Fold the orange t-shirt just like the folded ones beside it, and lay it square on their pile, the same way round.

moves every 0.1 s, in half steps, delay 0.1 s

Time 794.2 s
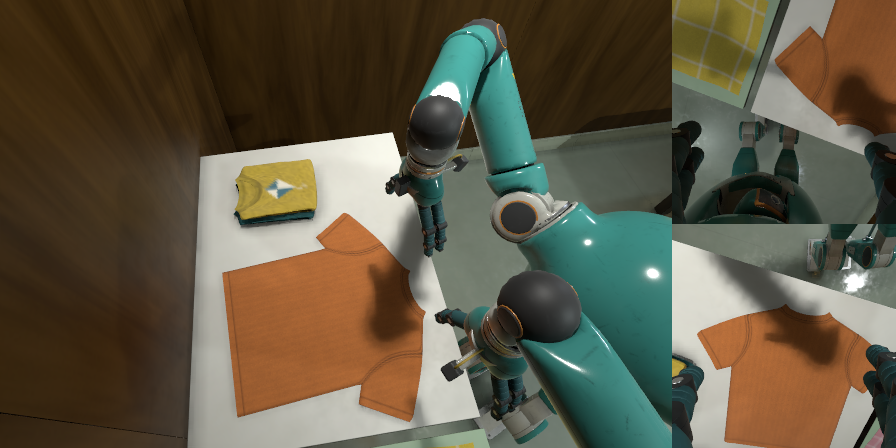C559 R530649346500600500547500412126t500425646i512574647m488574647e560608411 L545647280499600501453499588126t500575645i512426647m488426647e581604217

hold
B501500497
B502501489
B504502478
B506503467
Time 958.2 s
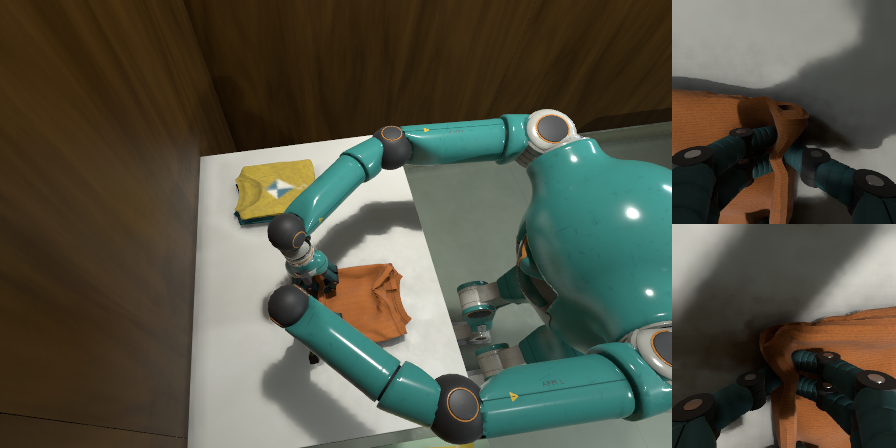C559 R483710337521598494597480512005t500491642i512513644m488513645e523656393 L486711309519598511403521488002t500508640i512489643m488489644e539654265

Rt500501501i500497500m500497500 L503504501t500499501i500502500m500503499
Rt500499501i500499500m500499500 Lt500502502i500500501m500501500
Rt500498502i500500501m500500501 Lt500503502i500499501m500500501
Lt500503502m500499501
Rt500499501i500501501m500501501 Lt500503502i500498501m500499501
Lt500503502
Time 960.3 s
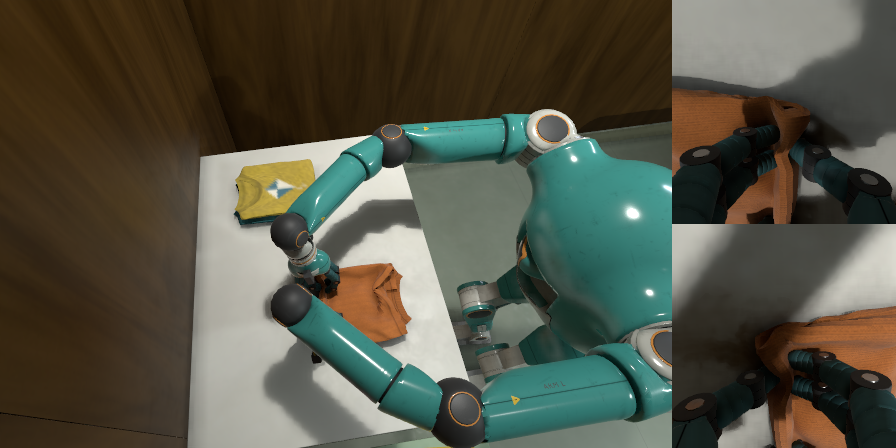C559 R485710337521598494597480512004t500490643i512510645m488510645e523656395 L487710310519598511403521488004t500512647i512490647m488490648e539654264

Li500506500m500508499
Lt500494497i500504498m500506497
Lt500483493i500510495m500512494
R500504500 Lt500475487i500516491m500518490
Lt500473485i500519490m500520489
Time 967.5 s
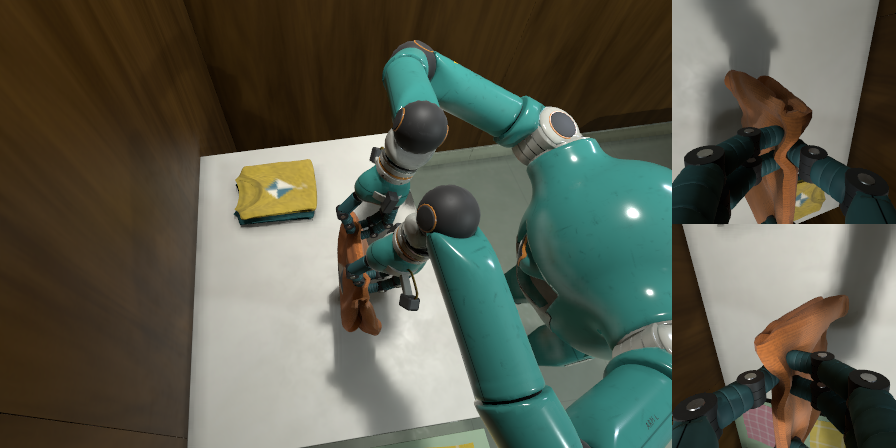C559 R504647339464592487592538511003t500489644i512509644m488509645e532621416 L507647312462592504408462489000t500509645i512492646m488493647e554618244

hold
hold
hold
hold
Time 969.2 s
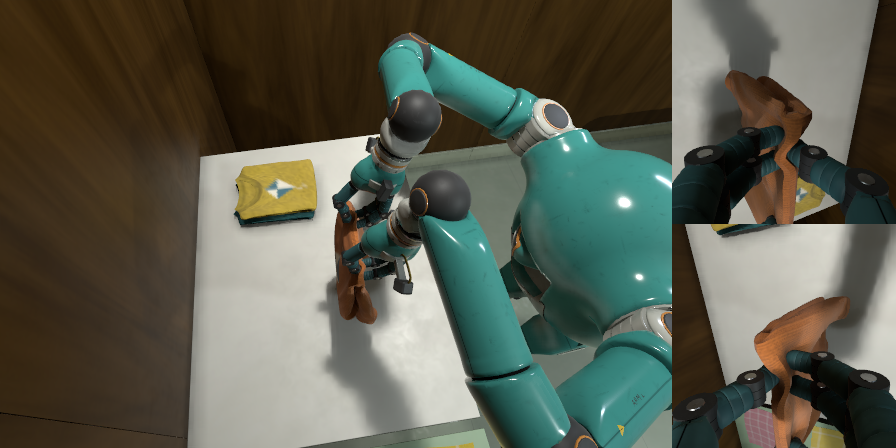C559 R502647346463592487592538511003t500489644i512509644m488509645e530621423 L505647319462592504408462489000t500509645i512492646m488493647e552618252

B504473501
B504471501
B505469501
B505466501
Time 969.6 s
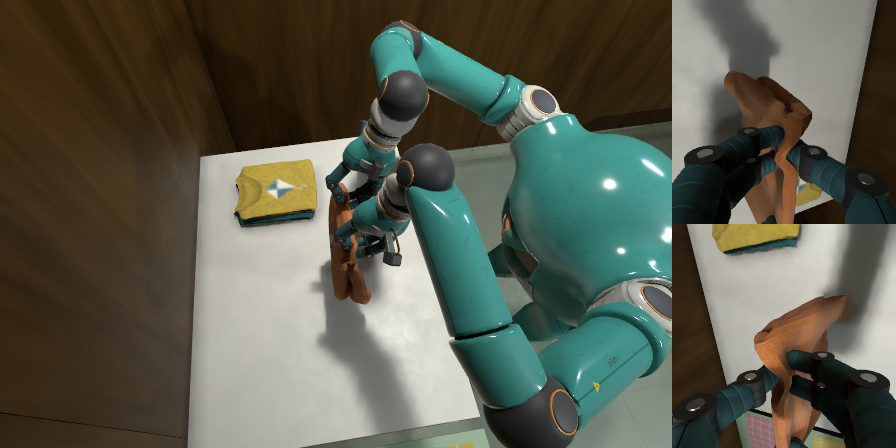C559 R499647357463592487592538511003t500489644i512509644m488509645e527621434 L502647330462592504408462489000t500509645i512492646m488493647e549618263

B506465502
B506464502
B506463501
B506462501
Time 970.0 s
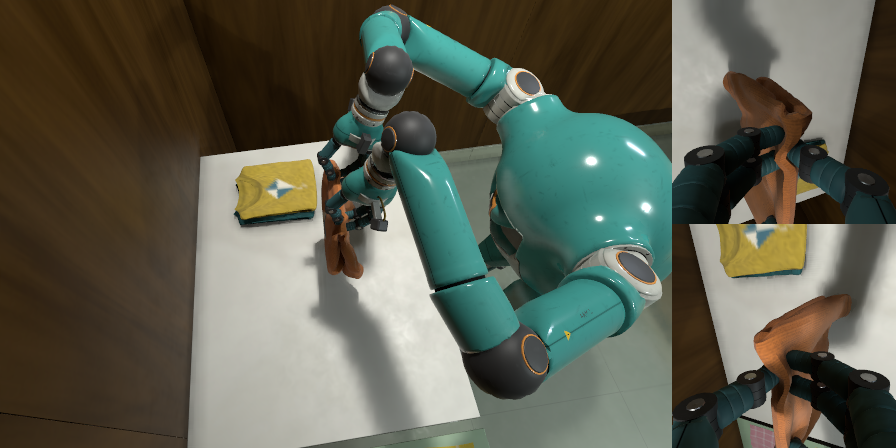C559 R494647371463592487592538512003t500489644i512509644m488509645e522621448 L498647345462592504408462488000t500509645i512492646m488493647e545618277

B506461502
B506461502
B506462502
B506462501
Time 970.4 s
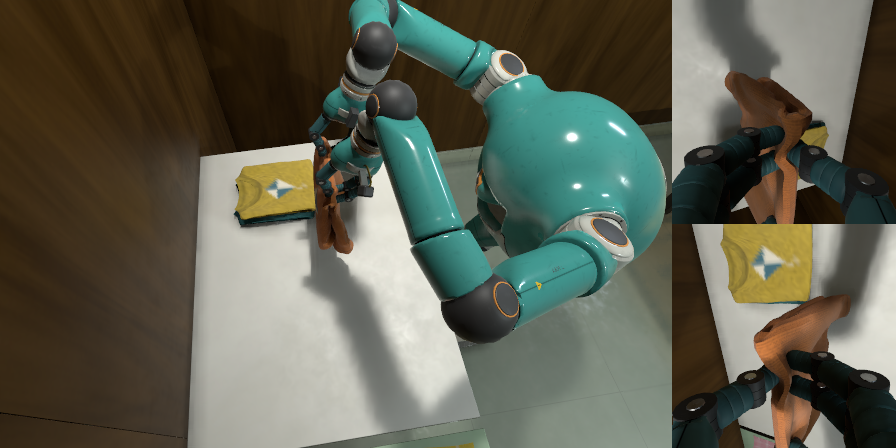C559 R489647389463592487592538512003t500489644i512509644m488509645e515621468 L492647363462592503408462488000t500509645i512492646m488493647e540618297

B506463501
B505464502
B505465502
B505466501
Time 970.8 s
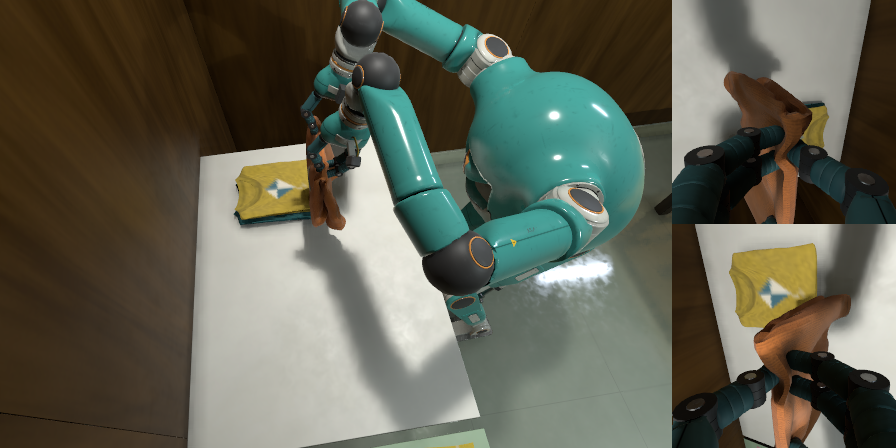C559 R485648403464592487592538513003t500489644i512509644m488509645e512621480 L488647376462592503408462487000t500509645i512492646m488493647e537618309

B505469501
B505471501
B504473501
B504476501
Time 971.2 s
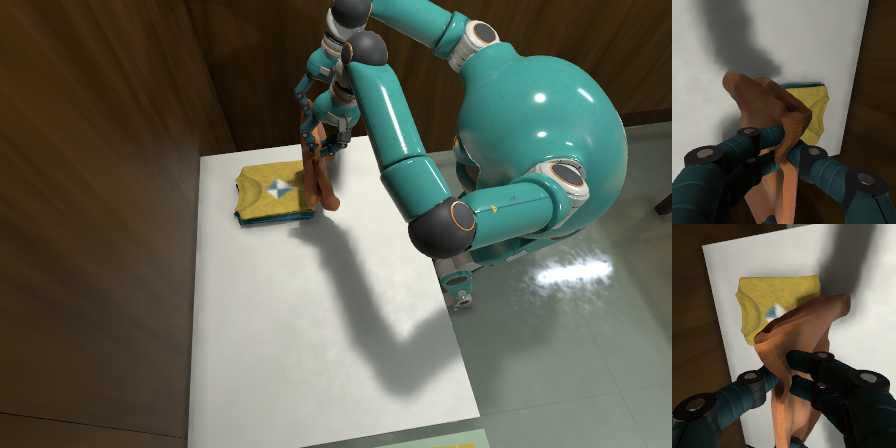C559 R480648416464592486592538513003t500489644i512509644m488509645e507621493 L484647389462592503408462487000t500509645i512492646m488493647e533618322

B504479501
B503481501
B502484501
B502488501
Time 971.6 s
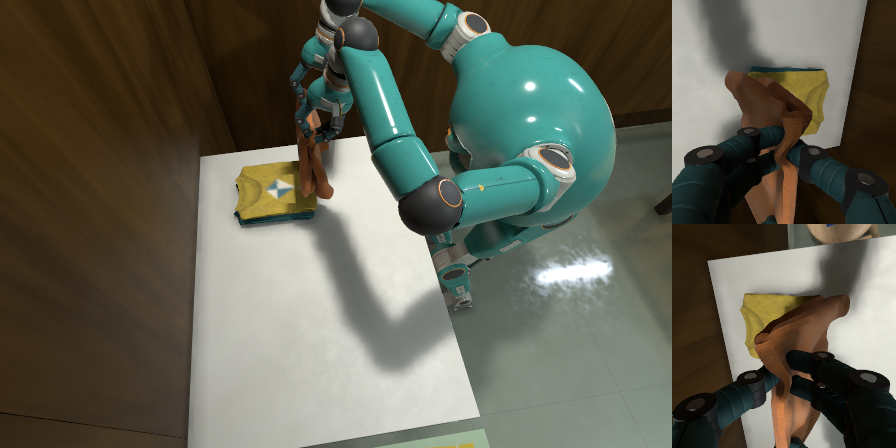C559 R477648425464592486592538513003t500489644i512509644m488509645e504621502 L481647398462592503408462487000t500509645i512492646m488493647e530618331

B501491500
B501495500
hold
hold
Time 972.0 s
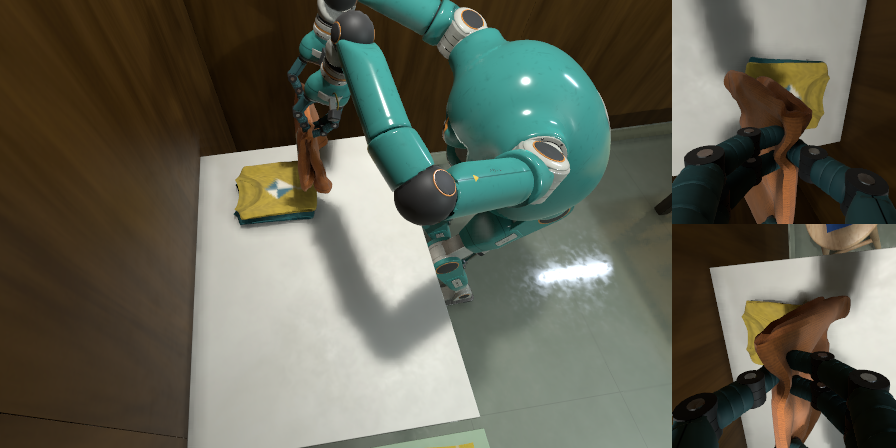C559 R476648429464592486591538513003t500489644i512509644m488509645e503621506 L480647402462592503408462487000t500509645i512492646m488493647e529618335

hold
hold
hold
hold
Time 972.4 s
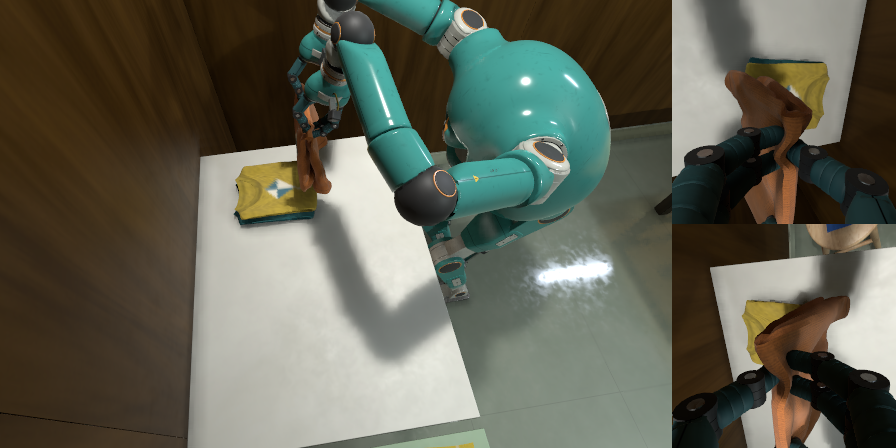C559 R476647428464592486591538514003t500489644i512509644m488509645e503621506 L480647402462592503408462487000t500509645i512492646m488493647e529618335

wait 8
R495500499 L495500499
R489498497 L489498497
R484498496499500503500 L484498496499500503500
R480498494 L480498494
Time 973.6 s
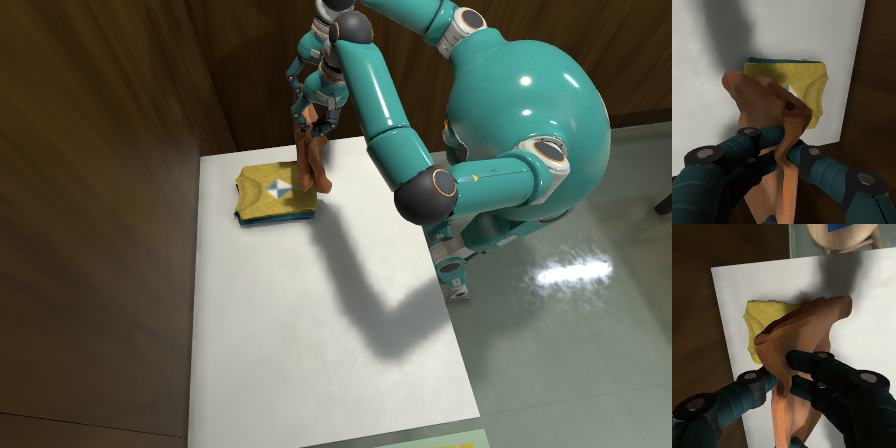C559 R475647428464592486591538513003t500489644i512509644m488509645e502621505 L479647401462592503408462487000t500509645i512492646m488493647e529618335

R477498493499500503500 L477498493499500503500
R471496492 L471498492
R465496493499500503500 L467498492500500504500
R464496491499500505500 L463496490500500504500
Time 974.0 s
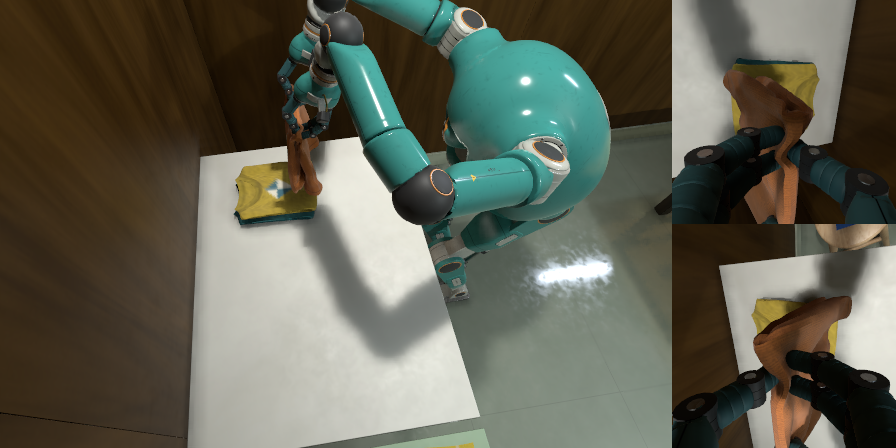C559 R469647426462591486591540513003t500489644i512509644m488509645e502622502 L473647399460592502409461487000t500509645i512492646m488493647e528619336

R461498489499500505500 L459496490500500504500
R455498488499500505500 L456496489499500505500
R451498488499500505500 L453498489499500505500
R451498488499500505500 L451498488500500507500
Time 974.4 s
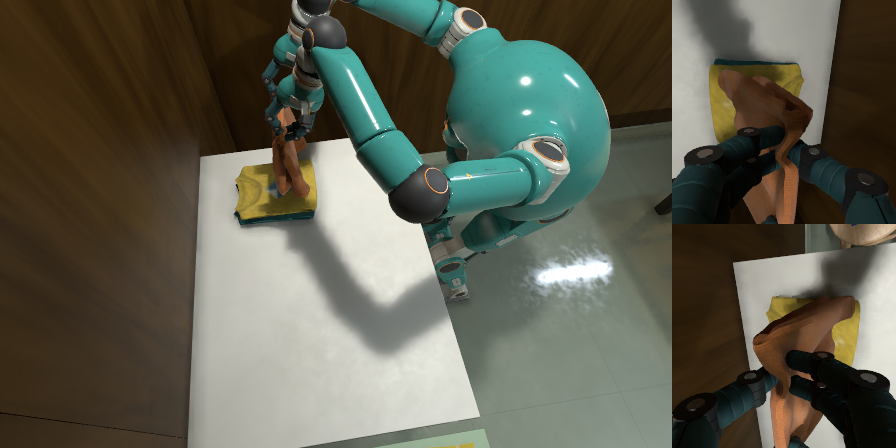C559 R460646424459590485589543513003t500489644i512509644m488509645e501623499 L464646397457590502410458487000t500509645i512492646m488493647e526620338

R449498489500500507500 L449498489500500507500
R451500488500500507500 L451500488499500505500
R452498490499500505500 L452500490499500505500
R452500490499500505500 L452500490500500507500
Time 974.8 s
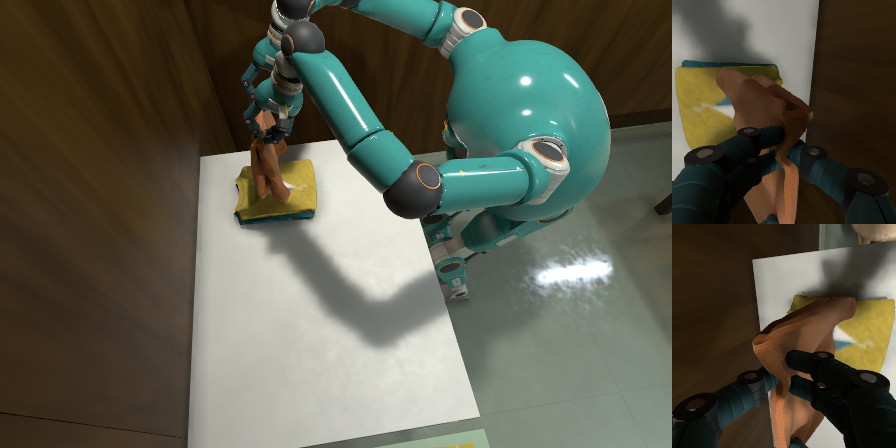C559 R450646421456588485588546513003t500489644i512509644m488509645e500623495 L454646395454589502412454487000t500509645i512493646m488493647e525621340

R452500490500500507500 L453500491500500507500
R453500489497500507500 L452500490500500507500
R453500491497500507500 L452500490500500507500
R450502491500500507500 L450502491500500507500
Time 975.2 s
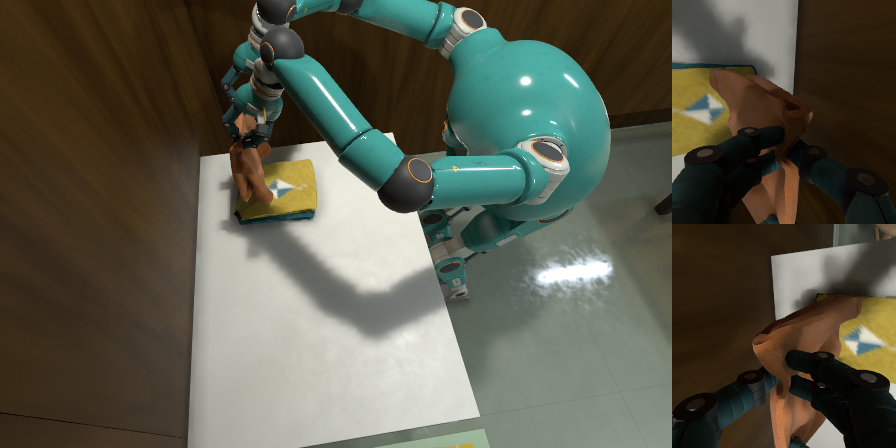C559 R439646419453587484586549513003t500489644i512509644m488509645e499624489 L443646392450587502414451487000t500509645i512493646m488493647e523622344

R447504490500500507500 L448502492500500507500
R448506492500500507500 L448504492498500508500
R451508492498500508500 L451506492498500508500
R456508494498500508500 L456508494499500505500
